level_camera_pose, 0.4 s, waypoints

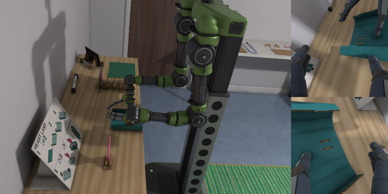R -79 1046 1452, -52 70 -49, -86 -45 26, 126, tips 0 -75 146, 12 74 147, -12 74 147. L -65 982 1300, -61 53 59, 77 59 26, 126, tips 0 75 145, 12 -74 147, -12 -74 147. Base. Camera 1098, 5 53 85, 100 -10 0
R480761613448570451414455526126t500500500i500500500m500500500 L484745575439553559577559526126t500500500i500500500m500500500 B500500500

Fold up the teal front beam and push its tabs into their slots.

R481764613446570453416452525126t500487493 L484746577439553559577559526126t500501500m500499500
